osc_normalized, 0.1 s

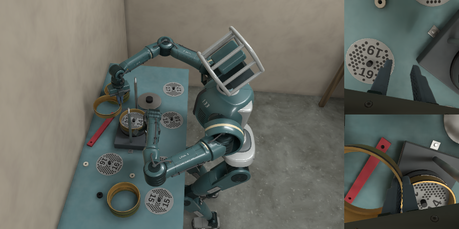R 560 -152 160, -1 -1 -100, -87 -50 1, 5. L 375 102 127, 11 5 -99, 43 -90 1, 32. Base. Camera 265 1007 1353, 0 -67 -74, -100 -6 5

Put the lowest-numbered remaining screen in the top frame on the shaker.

[-0.113, 0.068, 0.008, 0.000, 0.000, 0.000, 1.00, -0.040, 0.136, -0.042, -0.007, 0.016, -0.013, 0.42, 0.000, 0.000, 0.000]
